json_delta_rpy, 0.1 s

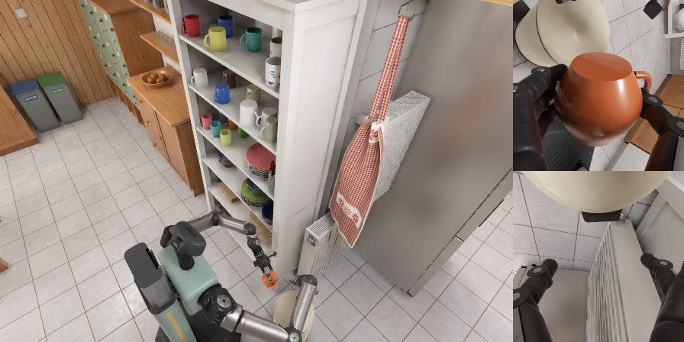R 606 -318 482, 33 11 -94, -31 95 0, 98, tips 0 -58 145, 23 101 131, 0 57 147, -23 101 131. L 440 -167 573, -2 -71 -70, -38 -64 67, 83, tips 0 51 144, 23 -41 146, 0 -50 146, -23 -46 147. Camera -90 -736 2205, 44 57 -70, 79 -61 -1

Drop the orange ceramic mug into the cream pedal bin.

{"right": {"position": {"x": 0.7, "y": -0.4, "z": -9.9}, "grip": 0.77}, "left": {"position": {"x": 0.0, "y": 0.0, "z": -9.2}, "grip": 0.54}}
